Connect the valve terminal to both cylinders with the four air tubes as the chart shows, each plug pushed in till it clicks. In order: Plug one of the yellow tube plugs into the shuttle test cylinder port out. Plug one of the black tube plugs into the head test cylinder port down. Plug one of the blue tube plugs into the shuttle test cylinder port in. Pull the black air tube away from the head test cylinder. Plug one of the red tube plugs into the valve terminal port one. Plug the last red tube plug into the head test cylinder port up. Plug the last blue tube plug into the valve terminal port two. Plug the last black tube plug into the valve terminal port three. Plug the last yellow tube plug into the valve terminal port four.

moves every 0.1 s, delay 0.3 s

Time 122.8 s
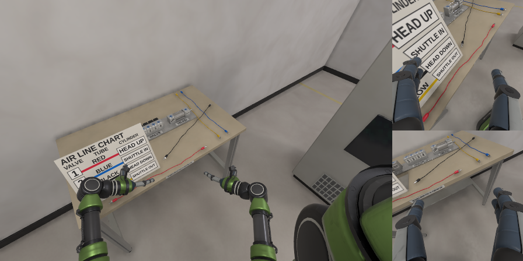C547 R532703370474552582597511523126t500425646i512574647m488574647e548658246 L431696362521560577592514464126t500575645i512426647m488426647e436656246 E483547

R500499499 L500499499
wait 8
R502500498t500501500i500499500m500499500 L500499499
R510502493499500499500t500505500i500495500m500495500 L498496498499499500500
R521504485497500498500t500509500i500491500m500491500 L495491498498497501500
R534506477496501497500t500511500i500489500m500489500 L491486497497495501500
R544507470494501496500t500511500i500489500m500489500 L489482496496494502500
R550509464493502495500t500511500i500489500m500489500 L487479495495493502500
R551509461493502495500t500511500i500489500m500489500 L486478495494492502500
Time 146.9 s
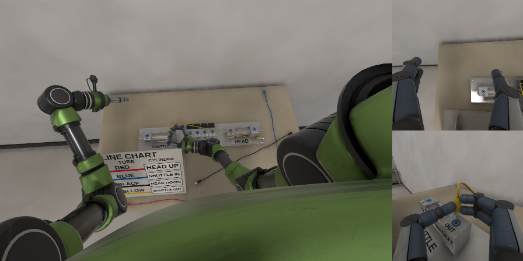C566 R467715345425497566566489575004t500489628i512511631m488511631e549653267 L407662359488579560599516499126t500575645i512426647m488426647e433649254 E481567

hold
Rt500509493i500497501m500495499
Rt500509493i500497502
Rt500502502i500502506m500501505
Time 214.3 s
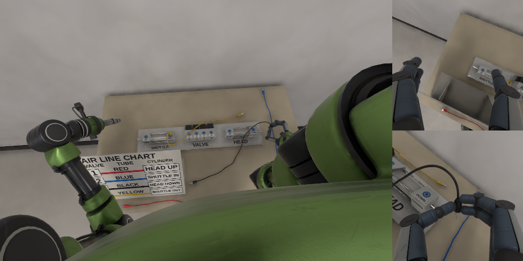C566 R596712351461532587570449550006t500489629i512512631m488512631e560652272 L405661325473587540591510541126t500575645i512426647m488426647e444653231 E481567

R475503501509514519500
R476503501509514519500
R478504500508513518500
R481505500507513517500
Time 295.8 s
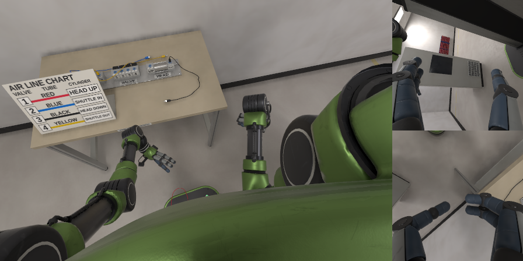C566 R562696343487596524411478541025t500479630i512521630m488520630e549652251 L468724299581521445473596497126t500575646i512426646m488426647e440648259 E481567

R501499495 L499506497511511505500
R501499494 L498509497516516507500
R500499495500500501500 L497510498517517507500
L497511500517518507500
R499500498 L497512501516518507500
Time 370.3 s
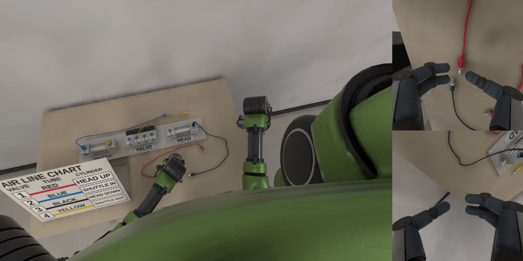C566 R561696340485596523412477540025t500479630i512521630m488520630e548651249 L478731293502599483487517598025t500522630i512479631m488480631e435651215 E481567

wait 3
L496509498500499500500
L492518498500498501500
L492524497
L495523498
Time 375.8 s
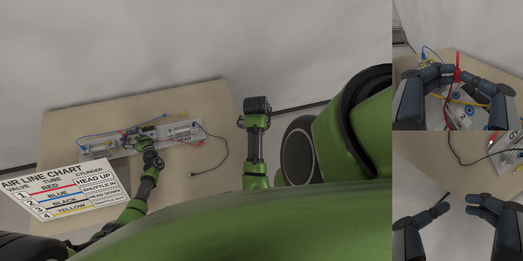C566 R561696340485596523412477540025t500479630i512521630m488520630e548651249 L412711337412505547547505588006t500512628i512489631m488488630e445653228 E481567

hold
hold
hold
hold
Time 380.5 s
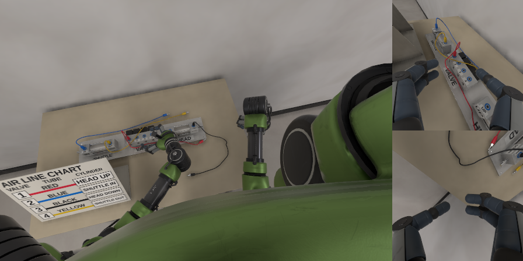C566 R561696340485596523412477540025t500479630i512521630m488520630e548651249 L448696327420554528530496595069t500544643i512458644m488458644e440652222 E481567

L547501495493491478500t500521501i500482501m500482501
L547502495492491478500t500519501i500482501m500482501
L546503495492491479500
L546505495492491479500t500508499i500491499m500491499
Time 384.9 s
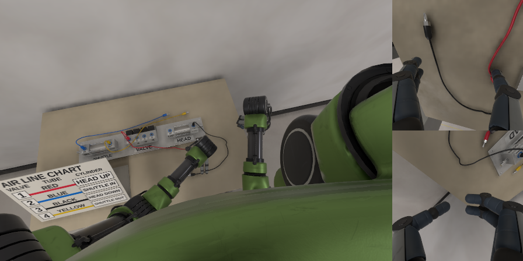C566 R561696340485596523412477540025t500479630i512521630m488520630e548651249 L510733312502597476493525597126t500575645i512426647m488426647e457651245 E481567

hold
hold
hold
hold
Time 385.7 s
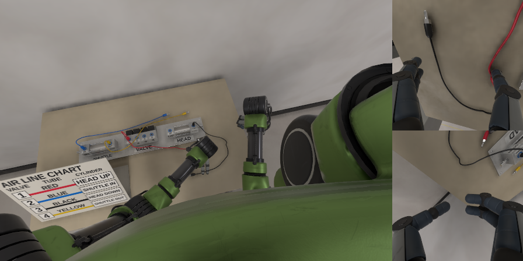C566 R561696340485596523412477540025t500479630i512521630m488520630e548651249 L511733312502597475493525597126t500575645i512426647m488426647e457651245 E481567

R465507512502504505500 L494473501
R459508510503505506500 L488463500500498500500
R457509508503505506500 L481455500501495500500
R456509504503506506500 L472449500502493500500
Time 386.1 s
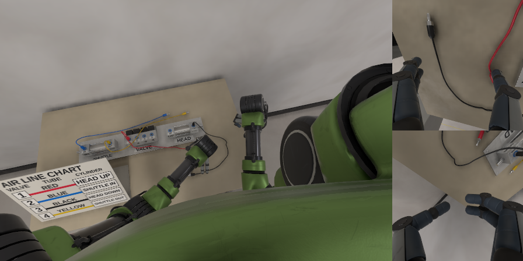C566 R554698343483596524413474543025t500479630i512521630m488520630e549652252 L510728312502597476493525597126t500575645i512426647m488426647e456651244 E481567

R456510499503506506500 L463446500502491501500
R458511491503506505500 L454449503501490501500
R461513483502507504500 L446456506500489501500
R466517477500507503500 L439467509499489500500
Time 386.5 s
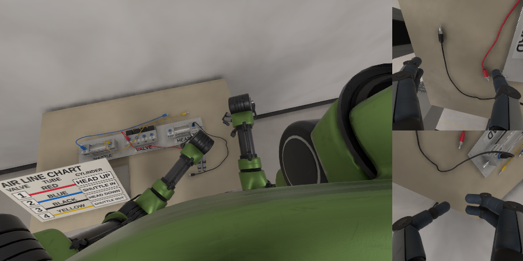C566 R543700345479594528417468546025t500479630i512521630m488520630e550652253 L504716312504597477489523597126t500575645i512426647m488426647e453652240 E481567

R471523475498508502500 L435477512498488500500
R475529477496508501500 L432485514498487500500
R477534480494508500500 L431490515498487500500
R478536484493508500500 L430493515498487500500
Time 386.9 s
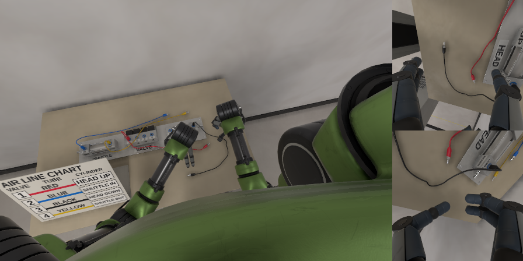C566 R530706340478593531423464553025t500479630i512521630m488520630e554651250 L485702315507597478476523594126t500575645i512426647m488426647e447653235 E481567

R479537487492509499500 L429496515498487501500
R479537489491509498500 L429500514498487501500
R479536491490509497500 L430505513498488501500
R481531492490508497500 L437513511498489500500
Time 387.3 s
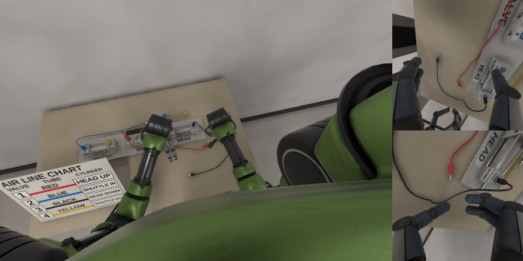C566 R523717335481595527428468562025t500479630i512521630m488520630e555652252 L464699320511597477463526589126t500575645i512426647m488426647e446653234 E481567

R484525494491508497500 L447520509498490500500
R489519496492506497500 L461525505498491500500
R493513497494505498500 L474524502499493500500
R497508498496503499500 L486517500
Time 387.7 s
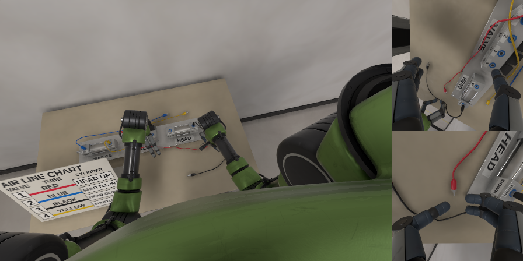C566 R517728332487597518434478571025t500479630i512521630m488520630e553653260 L444702324515596476452528583126t500575645i512426647m488426647e445652237 E481567

L494509499500498500500
hold
L500501499
hold
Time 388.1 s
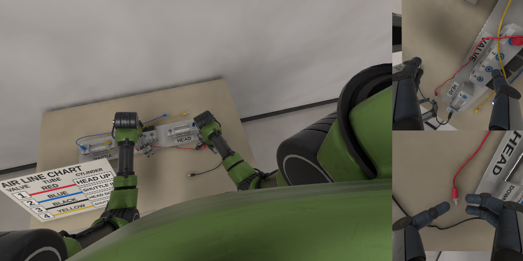C566 R515731331489599513437483575025t500479630i512521630m488520630e551653264 L437708325517595475447530580126t500575645i512426647m488426647e444652238 E481567

R500500499
hold
hold
R500500499 L501499499
L502499499
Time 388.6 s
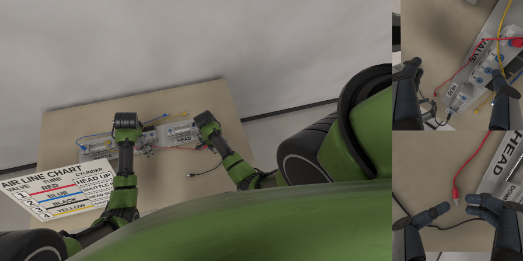C566 R515732331489599513437483576025t500479630i512521630m488520630e550653264 L437709325517595475447530579126t500575645i512426647m488426647e444652239 E481567

hold
hold
hold
hold
L499508499
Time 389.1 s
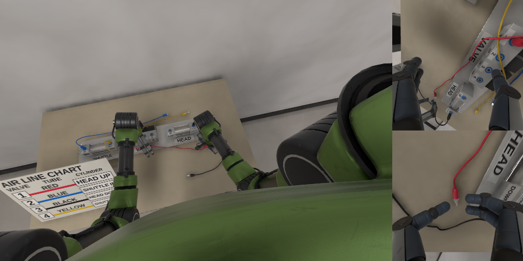C566 R515732331489599513437483575025t500479630i512521630m488520630e550653264 L437709325516595475447530579126t500575645i512426647m488426647e444652239 E481567

L498515499
L498520499
L498519499
L497515500
L496510500
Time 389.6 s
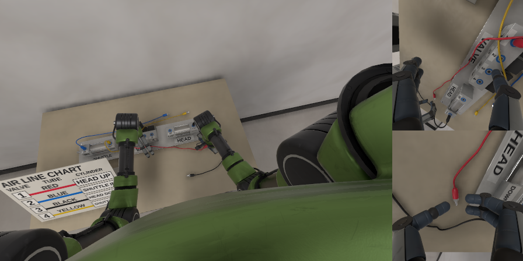C566 R515732331489599513437483575025t500479630i512521630m488520630e550653264 L437712325517595475447530579126t500575645i512426647m488426647e444652239 E481567

L494505502
L492502502
L489501503
L487500503
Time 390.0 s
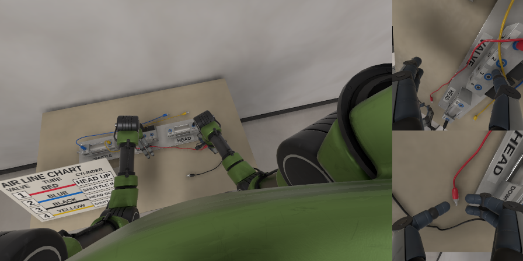C566 R515732331489599513437483575025t500479630i512521630m488520630e550653264 L436716325517595475447530579126t500575645i512426647m488426647e444652239 E481567

L487500504
L488499504
L491499503
hold
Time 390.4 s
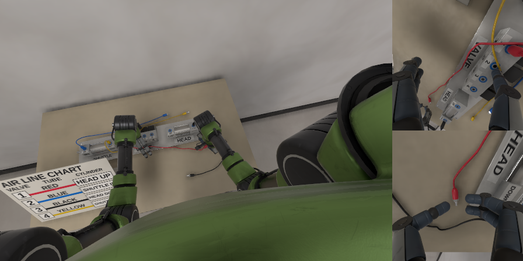C566 R515732331489599513437483575025t500479630i512521630m488520630e550653264 L433717326517595475447530579126t500575645i512426647m488426647e444652240 E481567

hold
hold
hold
R498509498
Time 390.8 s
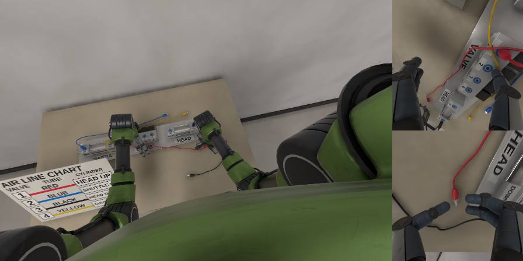C566 R515732331489599513437483575025t500479630i512521630m488520630e550653264 L430717328517595475447530579126t500575645i512426647m488426647e443652242 E481567

R496518497500501500500
R496524497
R497522498
R499517499
R500511499t500504500i500496500m500496500
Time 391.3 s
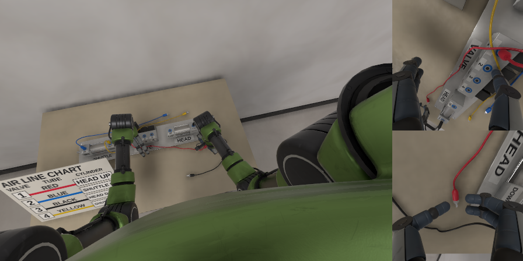C566 R514735331489599513437483576025t500479630i512521630m488520630e550653265 L430716328517595475447530579126t500575645i512426647m488426647e443652242 E481567

R500507499t500502499i500499500m500499500
R500504499t500504498i500497499m500497499
R500503499t500505500i500495500m500495500
R500503499t500504501
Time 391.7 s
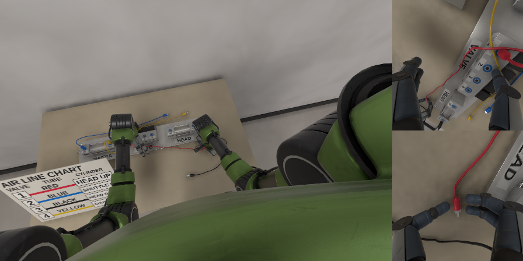C566 R514740331489599513437483576024t500479630i512520630m488520630e549653266 L430716328516595475447530579126t500575645i512426647m488426647e443652242 E481567

Rt500503501i500496501m500496501
Rt500504501i500495500m500495500
Ri500495500m500498500
Rt500498501i500495500m500501500
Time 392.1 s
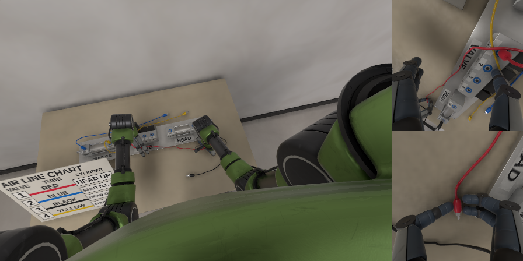C566 R514741331489599513437483576012t500486628i512515630m488514630e549653267 L430716328517595475447530579126t500575645i512426647m488426647e443652242 E481567

Rt500500499i500499499m500498499
Rt500503498i500497498m500495498
R501500499t500507497i500496497m500493497
R501497499 L502496499
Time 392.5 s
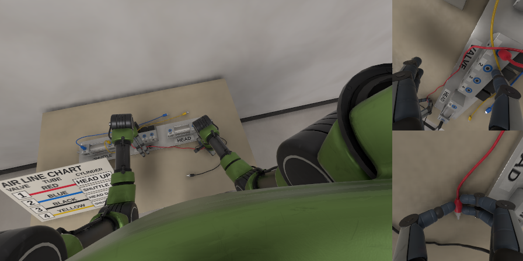C566 R514741331489599513437483576008t500487629i512512631m488514631e549653267 L430717328517595475447530579126t500575645i512426647m488426647e443652242 E481567

R501492499 L503490498
R500484499t500504498m500495498 L505480497
R500478499500501502500i500497498m500496498 L506473495500499499500t500494500i500505500m500505500
R498475497501503506500t500503498 L505472494501497498500
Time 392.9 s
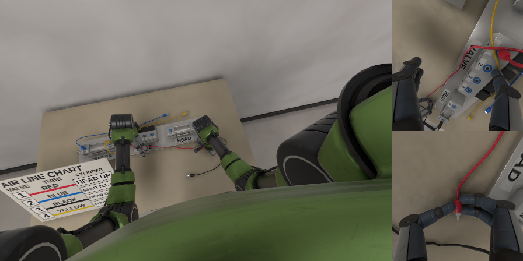C566 R514741331489599513437483576007t500489628i512512630m488512631e549653267 L430716328517595475447530579126t500575645i512426647m488426647e443652242 E481567

R496474495501507511500 L503474494503495496500t500490500i500510500m500510500
R493471492502509516500 L500476495504493495500t500489500i500511500m500511500
R490468490502511519500 L499475496505491494500t500495502i500503501m500504501
R488465489503512521500 L498474496505491493500t500499500i500499500m500500499
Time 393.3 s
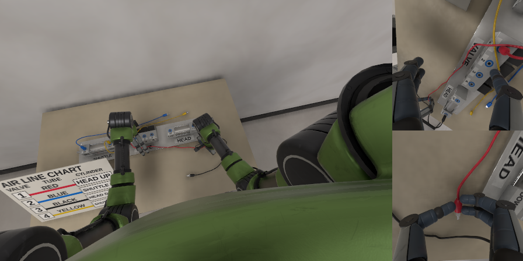C566 R514736331488598513438482577007t500488628i512512630m488513631e550653264 L432710327517595476447530579123t500571646i512430647m488430647e444652240 E481567

R486463489503512522500 L498473496505490493500t500493499i500506499m500506499
R485462489503512522500t500505498m500495498 L498472496505491493500t500491499i500509499m500510499
R483462490503512522500i500496498m500494497 L497472496505491493500t500490499i500510499m500512500
R482462490503512522500m500495497 L497473496505491493500t500488500i500511500m500513500
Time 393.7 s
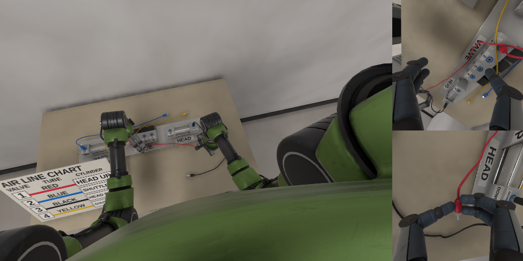C566 R510726329472594518451470582007t500488628i512512630m488512631e554652256 L432702326525595482442529576109t500563647i512436647m488438647e444652238 E481567

R481464492503512522500t500505497 L497473495505491493500t500488496i500512498m500513495
R480467495503512522500t500506497i500495498m500494497 L497474495505491493500t500488492i500512494m500512491
R479471500503512522500t500505497m500495497 L497474494504491493500t500487484i500513488m500514485
R477475504503512522500t500504498i500496498m500495498 L497475494504491493500t500488487i500513486m500512488
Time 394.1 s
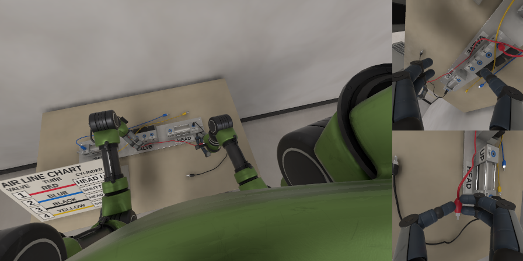C566 R504713325451583527474457586007t500488628i512512630m488512630e557650244 L431692325534594492436530571080t500549645i512450646m488453646e444653235 E481567

R476479508503512522500 L498476494504491493500t500489492i500511490m500511493
R473482511503511522500t500505497 L498477494504492493500t500489498i500510495m500510498
R472486513503511522500i500495497m500494497 L498478494504492493500t500494500i500510499m500505500
R471489514503511522500 L498478494503492493500t500495500i500505500m500505500
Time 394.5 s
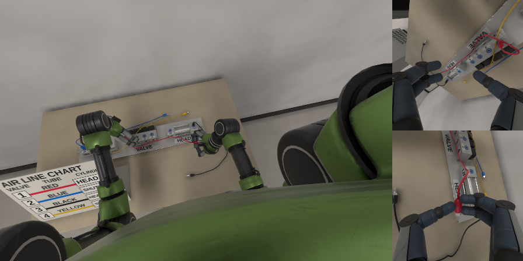C566 R498705326439571535493451587006t500489628i512512630m488512630e558649240 L430685324541591499432531566050t500534632i512466636m488469633e444653234 E481567

R470492515502511522500t500506497 L498479494503492493500t500499500i500502500m500501500
R470495516502511523500 L498480493502492493500t500495498i500502499m500504499
R470499517502511523500 L498481493502492493500t500499500i500501500m500501500
R470502518502512522500 L498481493502492493500t500495498i500504499m500504499
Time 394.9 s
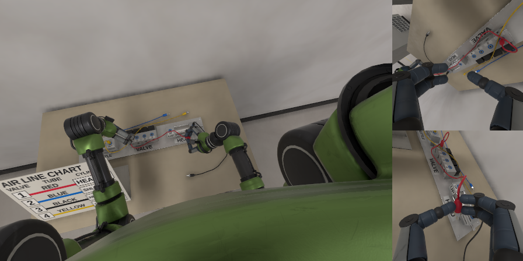C566 R489699330429555545516450585006t500489628i512512630m488512631e559648239 L429678323547588507428534561031t500525630i512477631m488477631e444653232 E481567

R471505518502512522500 L498482493502493493500t500500501i500501500m500500501
R473509518501512522500 L498483492502493493500i500501500
R475514518501512522500 L498484492502493493500m500499500
R478519518501513521500 L497484492502492492500
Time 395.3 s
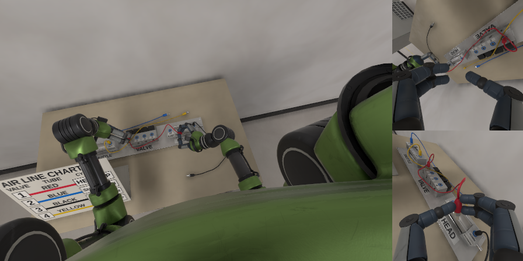C566 R479698336424536555537455581006t500489628i512512630m488512631e559649242 L429672321553584514426538556026t500522629i512478630m488480630e444653231 E481567

R481524518500514520500 L497484492501492492500
R485528518500515519500 L497484492501492491500
R489530517499515518500 L498485492501492491500
R492529515499514517500 L498487492501493492500
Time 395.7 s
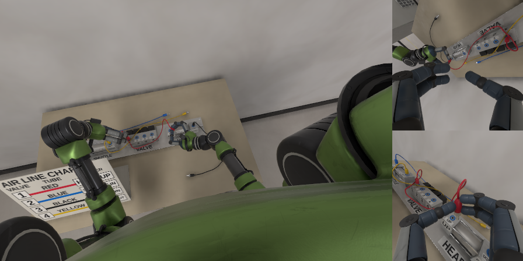C566 R470701342426517565557465574006t500489628i512512630m488512631e558651249 L428667319558579520425542551025t500522630i512479630m488480631e445653230 E481567

R495526512499513515500 L498488493500493493500
R496520508499511512500t500505498 L498490494500495494500
R498514505499509508500t500504498m500495497 L499493495500496495500
R500508502t500503499i500496498m500496498 L500495497
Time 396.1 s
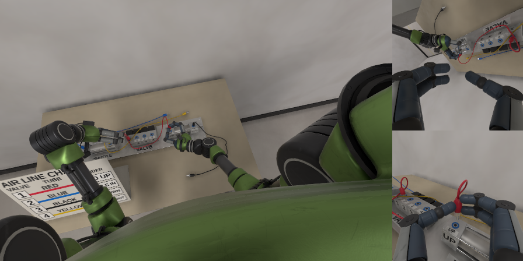C566 R466709348435503576574480564006t500489628i512512631m488512631e554652259 L427662317563573526425549544025t500522630i512479630m488479630e445653229 E481567

hold
R501501499
hold
hold
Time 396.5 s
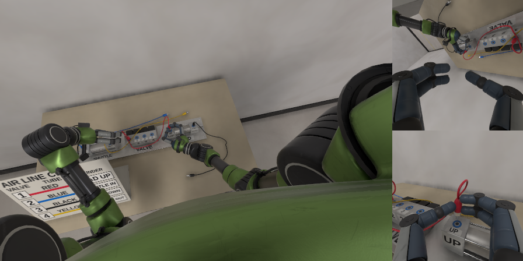C566 R465715350443497582582489556006t500489628i512512631m488512630e549653267 L427660316566569530426553541025t500522630i512479630m488479630e446653229 E481567

hold
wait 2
R501499500
hold
hold
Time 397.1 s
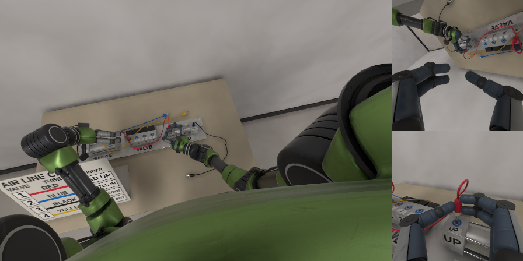C566 R465715350444497583582489556006t500488628i512512631m488512631e549653267 L427659316566569530426553540025t500522630i512479630m488479630e446653229 E481567

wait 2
R500499499501500501500t500505497i500494497m500495498
R500501498504500502500t500509495i500492495m500492496
R500503497506501503500
R500504497t500509495i500491495
R501505498
R501506499m500492496
